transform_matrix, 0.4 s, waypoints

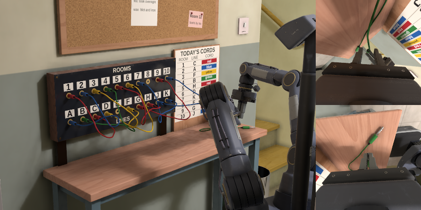R 515 -404 68, 0 26 -97, -100 -1 0, 5. L 503 -319 69, 48 -76 -43, 67 0 75, 33. Base. Camera -703 1314 630, 70 -67 -24, -69 -72 0
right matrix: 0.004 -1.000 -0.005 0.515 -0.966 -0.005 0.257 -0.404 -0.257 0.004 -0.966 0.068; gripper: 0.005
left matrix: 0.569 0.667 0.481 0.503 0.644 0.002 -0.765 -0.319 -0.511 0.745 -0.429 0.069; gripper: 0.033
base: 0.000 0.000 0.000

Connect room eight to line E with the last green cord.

right matrix: 0.004 -1.000 -0.006 0.515 -0.966 -0.006 0.258 -0.404 -0.258 0.004 -0.966 0.068; gripper: 0.000
left matrix: 0.562 0.670 0.485 0.514 0.678 -0.038 -0.734 -0.361 -0.474 0.741 -0.476 0.061
